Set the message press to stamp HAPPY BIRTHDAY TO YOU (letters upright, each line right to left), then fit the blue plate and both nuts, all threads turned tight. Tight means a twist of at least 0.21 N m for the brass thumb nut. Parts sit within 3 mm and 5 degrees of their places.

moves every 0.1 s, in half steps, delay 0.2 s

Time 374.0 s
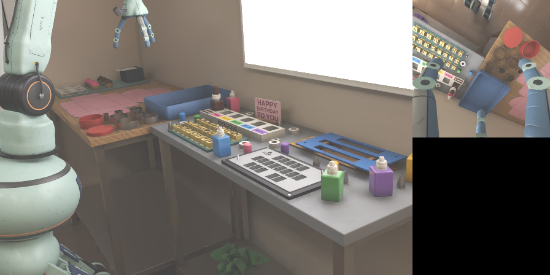C518 R434533650500600500451500587142t500418647i571541647m429541647e388463576

hold
B501499500
B502496500
B504491500
B507486500
B509482500
B511478500
B512475500
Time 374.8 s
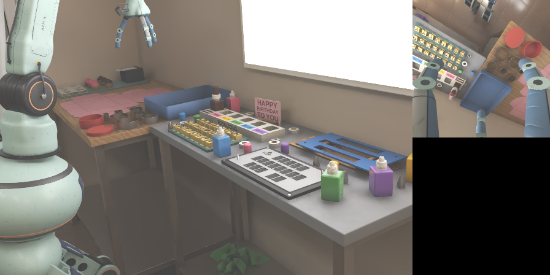C518 R438533647500600500451500587142t500418647i571541647m429541647e393463572

B514471500
B515469500
B516466500
B517465500
B518464500
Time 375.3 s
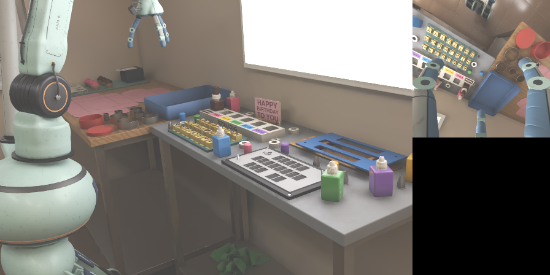C518 R452533637500600500451500587142t500418647i571541647m429541647e408463562

B519463500
B519462500
B518463500
B517464500
B517465500
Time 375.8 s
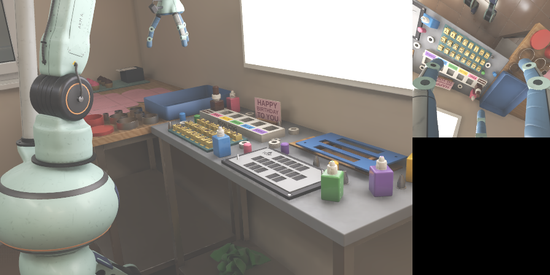C518 R471533625500600500451500587142t500418647i571541647m429541647e426463550

B516467500
B515470500
B513473500
B512476500
B510480500
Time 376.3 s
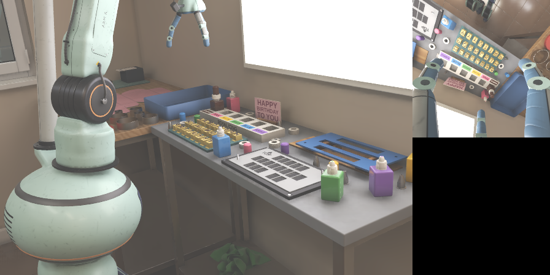C518 R487533613500600500451500587142t500418647i571541647m429541647e442463539

B508484500
B505489500
B503493500
hold
hold
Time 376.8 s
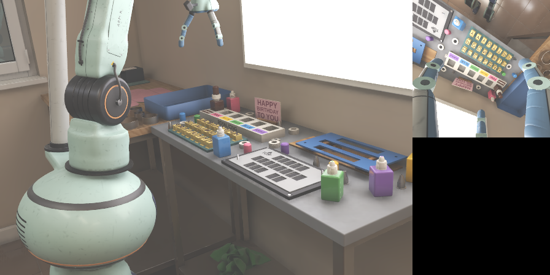C518 R496533608500600500451500587142t500418647i571541647m429541647e450463534

hold
hold
hold
hold
hold
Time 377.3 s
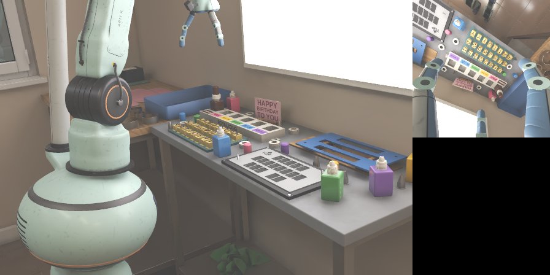C518 R496533608500600500451500587142t500418647i571541647m429541647e450463534

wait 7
R496510501500504502500t500505500i495497500m505497500
R494520501503510504500t500512500i490494500m510494500
R492526499503514506500t500511500i490494500m510494500
R490528500503514506500t500509499i491495499m509495499
R488530502503514506500t500506500i491495500m509495500
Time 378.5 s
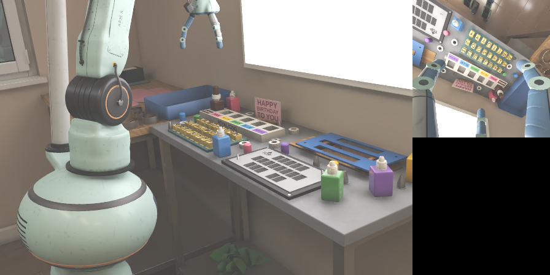C518 R495536608498600501456498590130t500427647i563536647m437536647e450463534

R488530502503514506500t500505500i490495500m510495500
R490530500503514506500t500506500i490494500m510494500
R490530500505516503500t500507500i490494500m510494500
R490530502505516505500t500508500i490494500m510494500
R490530502503514506500t500508500i490494500m510494500
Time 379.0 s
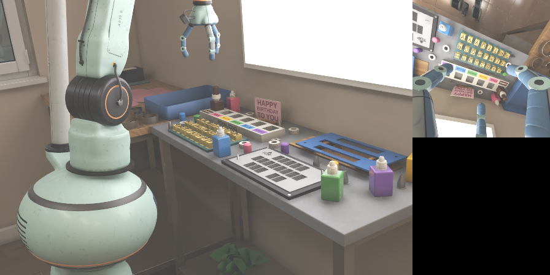C518 R492544608494600505468494595100t500438647i549528647m451528647e450463533

R490530500503514506500t500508500i490494500m510494500
R490530500503514506500t500509500i490494500m510494500
R490530500503514506500t500509500i489494500m511494500
R490530502503514506500t500511500i489494500m511494500
R490528502503514506500t500512500i489494500m511494500
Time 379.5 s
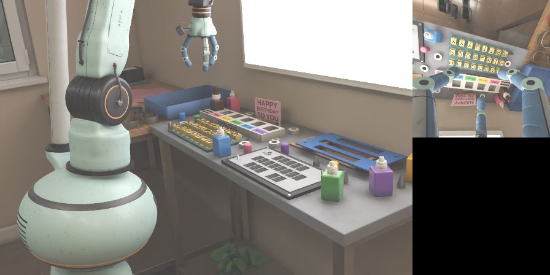C518 R489552608490599509482489598069t500451647i534519647m466519647e450463533

R490530502505516505500t500512500i495497500m505497500
R490530500505516503500t500512500i496497500m504497500
R488530500503514506500t500509500i499499500m501499500
R488528500503514506500t500508497i487493495m513493495
R490530502503514506500t500505500i499500500m501500500
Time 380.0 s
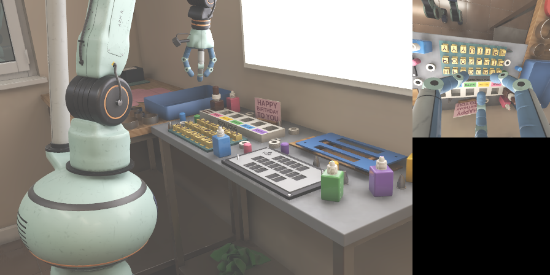C518 R486560609487598514497485599039t500469647i523513647m477513647e451463534

R490530500503514506500t500509498i490494496m510494496
R490530500503516506500t500517494i482490490m518490490
R490530500503516506500t500499501i504502502m496502502
R490530502503514506500
R490530502505514505500m487508506
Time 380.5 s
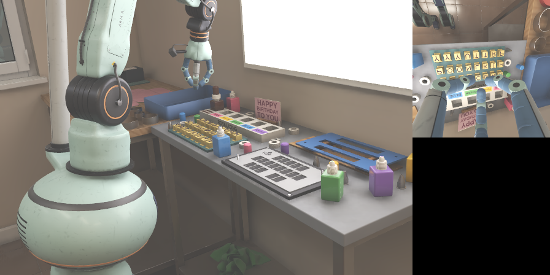C518 R483568609484597519512483598004t500486642i507504640m493504640e452464535

R490530500505514505500
R490528500503514504500
R490528500503514504500i501501500
R488530502503514506500m499500500
R488530500503516506500
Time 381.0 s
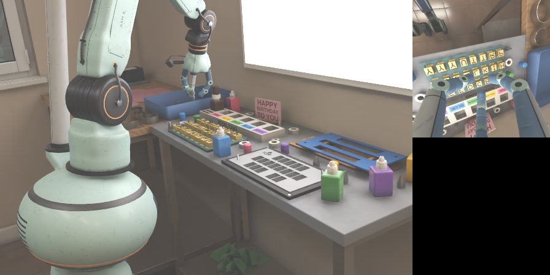C518 R480577610483596524526481595031t500476647i520512647m480512647e453465536

R490530500503516506500
R490530500505514505500
R490530500505514505500
R490530502503514506500
R488530502503516506500
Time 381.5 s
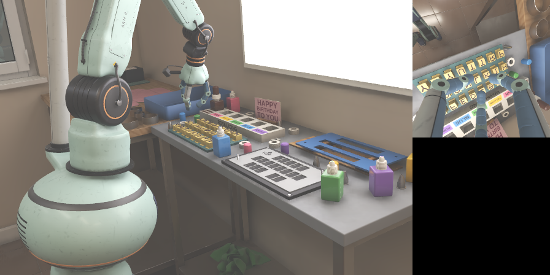C518 R477585610482594530540479589032t500476647i521512647m479512647e455466538

R490528502503516506500
R490532500503514506500
R490538500503512506500
R494540501503508504500
R498536500
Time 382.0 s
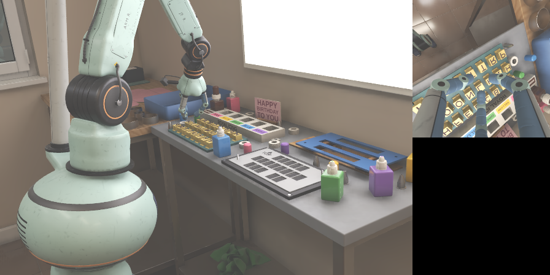C518 R474594610482592535553479582032t500476647i521512647m479512647e457468543

R498520500
R498506500
hold
hold
R502512498
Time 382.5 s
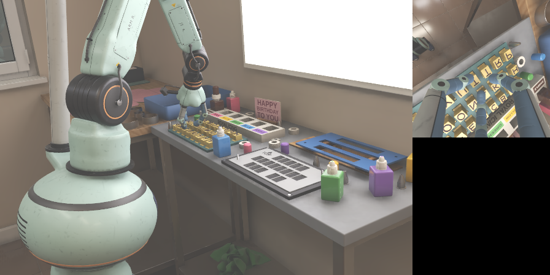C518 R473600611482591536555479581032t500476647i521512647m479512647e459470545

R502526498
R502530500
R502526498500500502500
R502516498
hold
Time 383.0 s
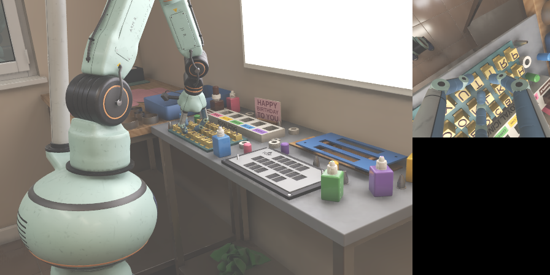C518 R474605610481591536555479581032t500476647i521512647m479512647e462473549

hold
Rt500505500i495497500m505497500
hold
Rt500505500i495497500m505497500
Rt500502499i497498498m503498498
Rt500505497i494497496m507495495
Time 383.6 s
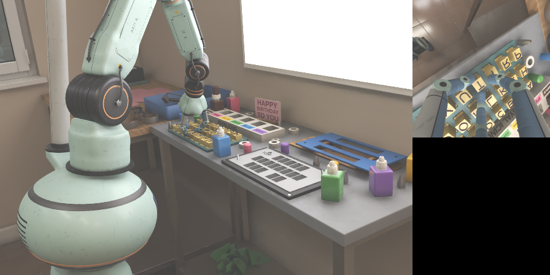C518 R474606610481591537555479581026t500479647i517510647m481511648e463474549

Rt500508496i491495495m511492494
R500498500t500509496
R500482500
R502464498m508491496
R505452483498500500500m506490496
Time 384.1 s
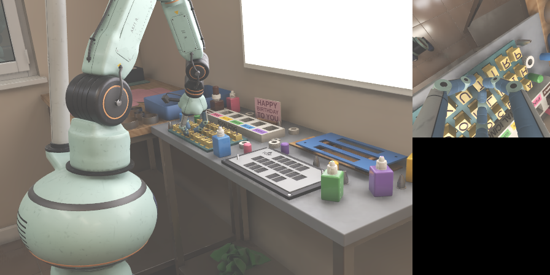C518 R474605610481591537555479581016t500480646i508505642m485512646e462473548

R514448463m506489496
R523458437
R531472415498500500500
R534478405496500501500
R534478405
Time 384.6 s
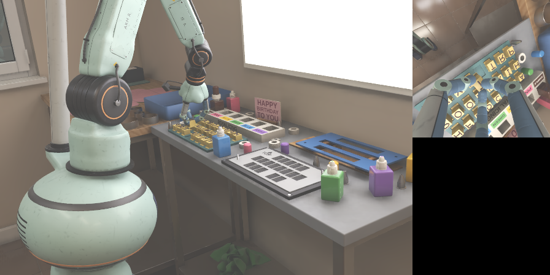C518 R478594600481591536555480581016t500480646i507505642m485512646e457466535

R536478404496500501500m506488495
R536478404
R536480404496500501500
R536480404
R540484405496500499500
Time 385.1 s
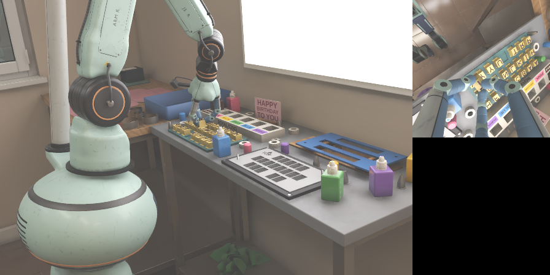C518 R487587573480592534556482581016t500480646i507504642m484511646e452461523

R544490407494500499500
R551498410
R555508411
R562516414496500501500
R565520419
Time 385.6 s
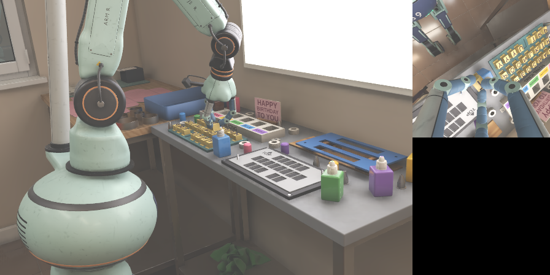C518 R498584548480593532556483581015t500480646i507504642m484511646e454461519

R565524419496498501500
R565526421496498499500
R565524421496500499500
R567524419
R565524421496500501500
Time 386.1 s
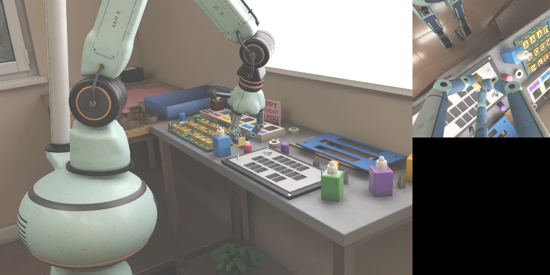C518 R514590525479593530556486582016t500480646i507504642m484511646e471468514

R562526426m506488495
R552528438496500499500
R538530452
R522532476
R508532490
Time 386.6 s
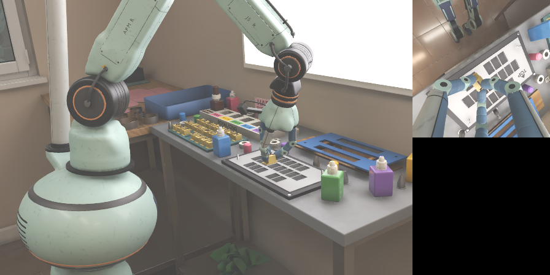C518 R530596506479594528556488582016t500480646i507504642m483510646e485477506

R502520498
hold
hold
hold
R502508500500502500500
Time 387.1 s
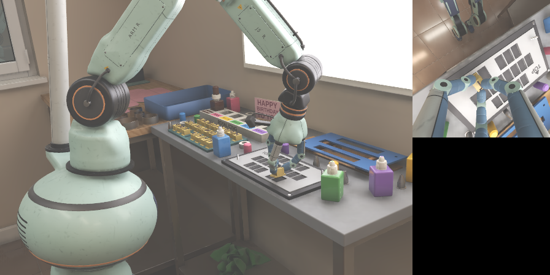C518 R532602503479594527556488582016t500480646i507504642m483510646e488479505

R502516500498504498500
R504512499
R502504502500502498500
R500502500505500493500
R498502498508500488500
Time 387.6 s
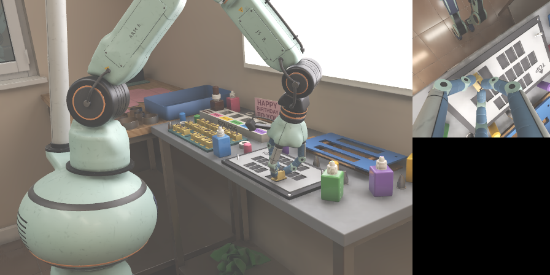C518 R532604503481594527557489581016t500480646i507504642m483510646e489480504

R496500499504500491500
R496500503502500498500
R498502500507500503500
R501504496514500508500
R503506493516500509500
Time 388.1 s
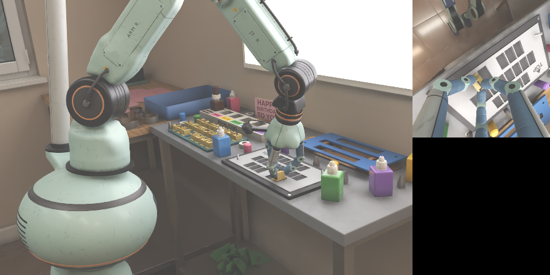C518 R532604503485594532557482580016t500480646i507504642m483510646e488479503

R505504493516500507500
hold
hold
hold
hold
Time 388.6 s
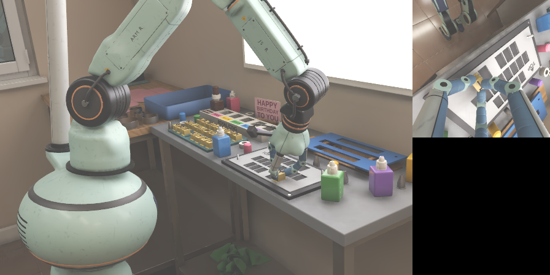C518 R532605502481589541558476578016t500480646i507504642m483510646e492483499

R500502500t501506498m506493497
Rt500502499m502497499
Rt500499500i501501500m499500500
Rt500497500i503502500m497501500
Rt500495500i505503501m496502500
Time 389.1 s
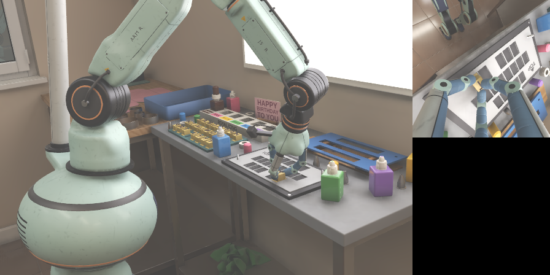C518 R532605502481589541558477578017t500479646i507504642m482511647e492483499

Rt500494500i511506503m495502500
Rt500497500i511506504
Ri510505503
Ri506503502
Ri504502501
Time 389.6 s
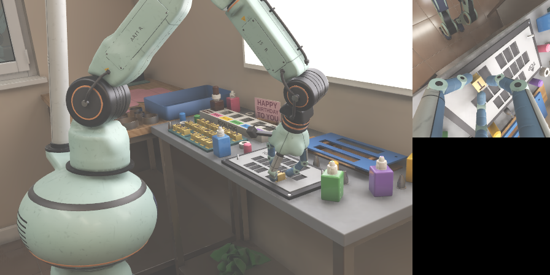C518 R532605502481589541558477578034t500473646i519511645m477513647e492483499

hold
hold
R502498502
hold
R502496502
R500482502
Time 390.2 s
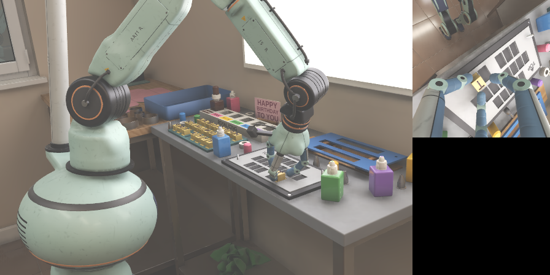C518 R532605503481589541558477578037t500473646i522513646m477514647e492483499

R499468506m501499499
R491464530t500503499i496498499m505497498
R484468560500498502500t500502500i499499500m502499500
R478480583t500502499i497498499m503498499
R477488596498500500500t500499501i501501501m499501501
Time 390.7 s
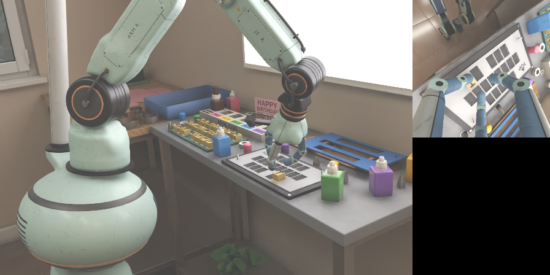C518 R531598509480589541557477579032t500475646i521512646m479512646e487478504

R475492600t500502499i497498499m503498499
R473492598500498500500t500506498i493496497m507496497
R473492598500498500500t500500501i501500501m499501501
R475492598
R475492600500500500500
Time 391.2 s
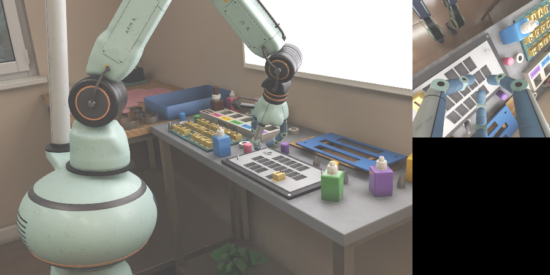C518 R524595536480590539556478580024t500479645i517510645m483510645e480473516

R475492600500498500500t500499500
R475492598m499500500
R471494599500500500500
R464498594500500498500
R455504591
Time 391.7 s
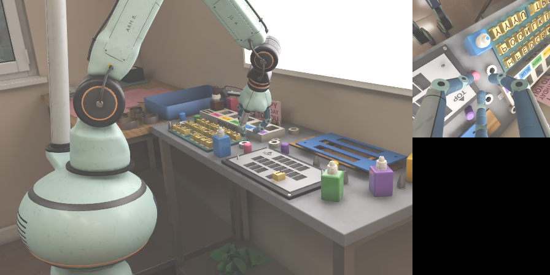C518 R518593564480590537556479580032t500476647i521512647m479512647e474471526

R446512585500498500500
R439518578
R437520568500500500500
R443522557500500500500
R460526538
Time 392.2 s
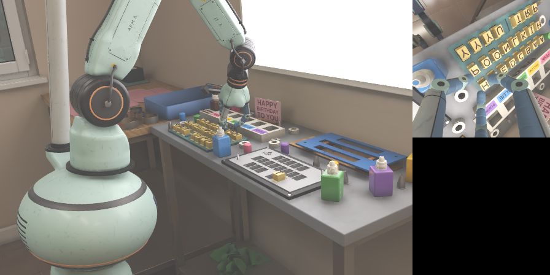C518 R503597586480591536555480581033t500476646i521512647m479512647e470471535

R481528520
R495518507
R500506500
hold
hold
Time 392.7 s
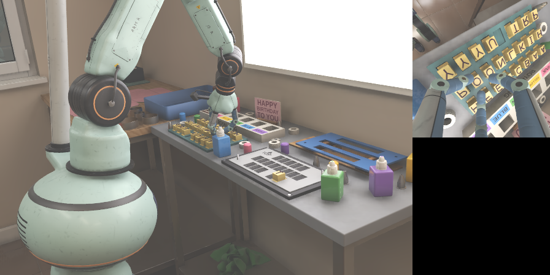C518 R498602592480591536555480581033t500476646i521512647m479512647e471473539

hold
R500508502
R498516502498502500500
R498518502
R498516502
R500510500500500498500
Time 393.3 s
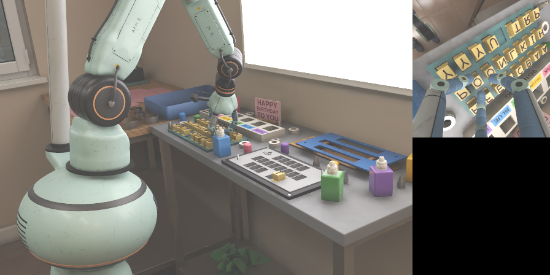C518 R498604592480591536555480581033t500476646i521512647m479512647e472475541

R500504500
hold
Rt500505500i495497500m505497500
hold
Rt500505500i495497500m505497500
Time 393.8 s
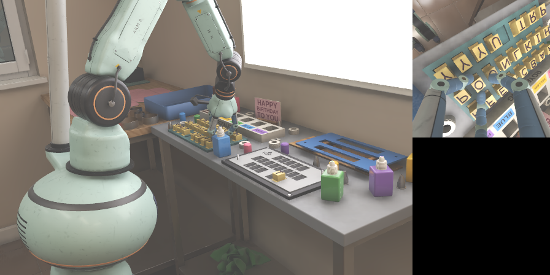C518 R498606592481592535555480581031t500477647i520511647m479512647e472475541

Rt500502499i497499498m503498498
Rt500505498i494497497m507495496
Rt500508496i491495495m511493494
R500498500
R500482500t500509496i494497497m510491495
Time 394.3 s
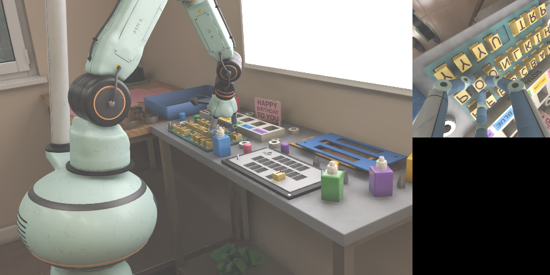C518 R498606592481592535555480581020t500480646i512507644m483511646e472475541

R502464498
R509450484m508490495
R521448468i499500500m507489495
R537456445498500500500
R550470426496500501500
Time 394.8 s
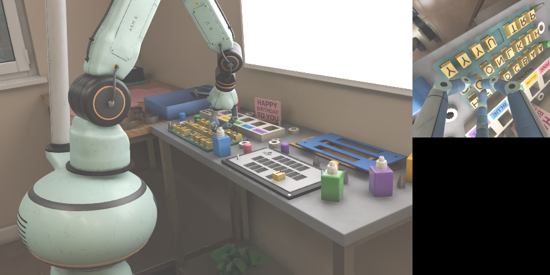C518 R500596589481591536555480581015t500480646i507504642m485512646e467470536

R552480415496500501500
R549488412496500501500t500508497m507488495
R542496407496500501500
R536504404496500501500
R533510403494500501500
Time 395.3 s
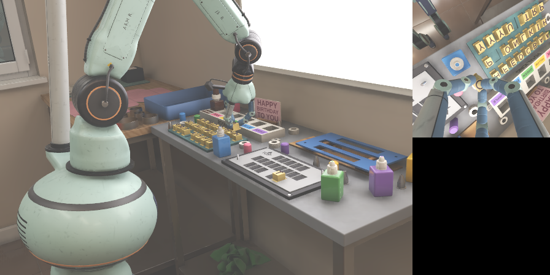C518 R512591566480592533556483581015t500480646i506504642m484511646e469469527

R531512401
R531512401496500501500
R531512403496500499500
R531512403494500499500m506488495
R529512403494500501500
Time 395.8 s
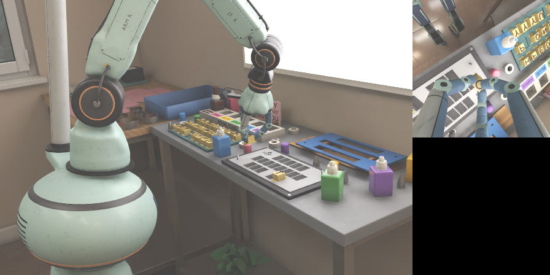C518 R520594539480593531556485582015t500480646i506504642m484511646e475470519

R531510403
R530512407496500501500
R525516422
R518522442496500499500
R510530468
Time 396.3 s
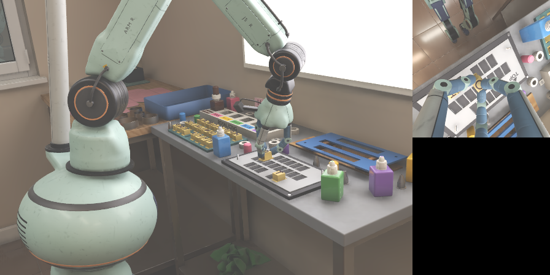C518 R528597514479594528556488582015t500480646i506504642m483510646e482475509

R504532489
R500520498
R500506500
hold
hold
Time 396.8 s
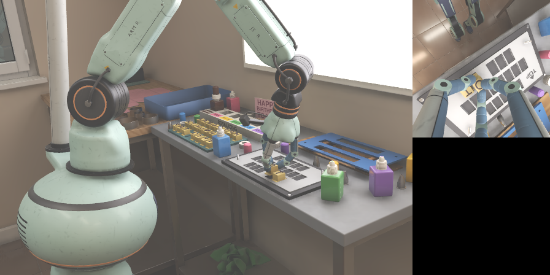C518 R529603509480594527556489582015t500480646i506504642m483510646e486478507

R500506500498502502500
R502510500496502503500
R504508501496502503500
hold
R500500500503500493500
R495502497508498486500
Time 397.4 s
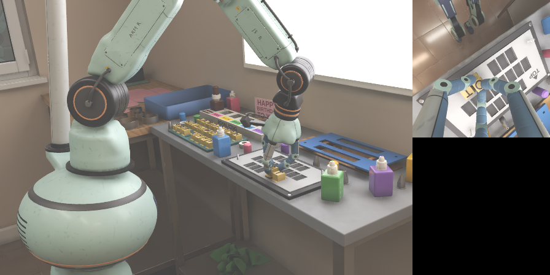C518 R529604509478594525557491581015t500480646i506504642m483510646e488479508

R496502499
R496500503504500497500
R500502500507500503500
R501504496514500508500
R503504493516500509500
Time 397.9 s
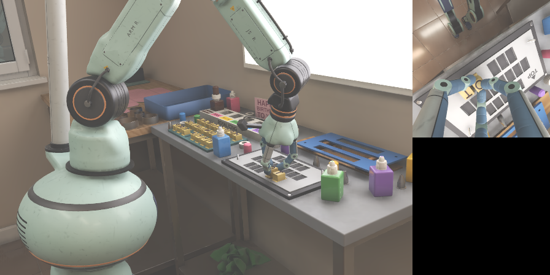C518 R529604510484594529556484581015t500480646i506504642m483510646e486478506

R505504493514500508500
R503502495509500504500
hold
hold
Rt500507497m506493497
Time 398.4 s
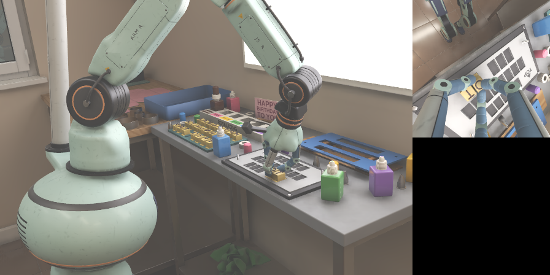C518 R529605508478589539557479579015t500480646i506504642m483510646e491482503

Rt500502499m502497499
R498502500t500499500i501501500m499500500
Rt500497500i503502500m497501500
R500500500t500495500i505503501m496502500
Rt500494500i511506503m494503500
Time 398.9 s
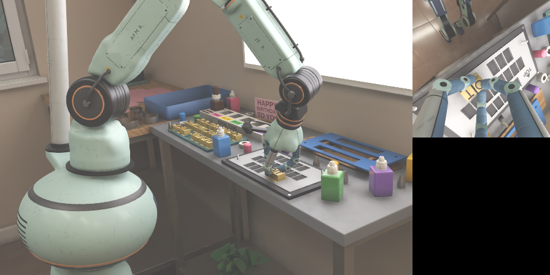C518 R529605508478589539557479579018t500478647i506504642m482511647e491482503

Rt500497500i512506504m496502500
Ri510505503m498501500
Ri507503502
Ri504502501
hold
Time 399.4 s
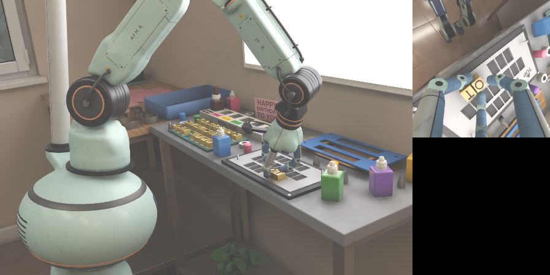C518 R529605508478589539557479579035t500473647i520511646m477514647e491482503

R502500502
hold
R502498502
R500494502
R500480502
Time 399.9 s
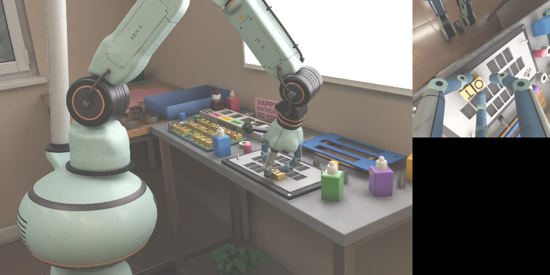C518 R529605508478589539557479579037t500473647i522513646m477514647e491482503

R495466507m501499500
R481462530t500504499i496498499m505497498
R468464557t500501500i500501500m500499500
R455470577498500500500t500503499i496498499m504498499
R449478588t500499501i501501501m499501501
